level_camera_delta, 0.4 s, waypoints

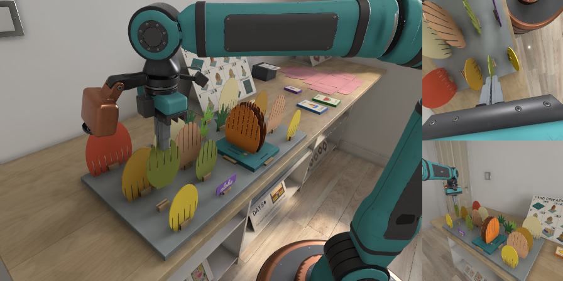R -84 309 469, 0 100 0, 65 0 -76, 1. Camera 520, 3 53 84, 100 -6 0

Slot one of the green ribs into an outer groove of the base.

R562412580501557500499
